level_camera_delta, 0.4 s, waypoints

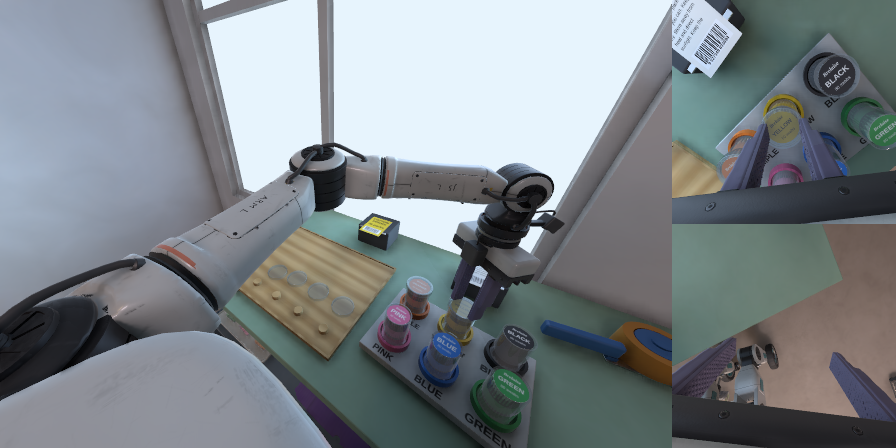R 462 229 -206, 0 100 0, 31 0 -95, 128. L 273 385 315, 0 100 0, 21 0 -98, 41. Base. Camera 502, 0 52 86, 100 0 0

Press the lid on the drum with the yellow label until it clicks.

R499499499 L500516500500500500500 B500500500
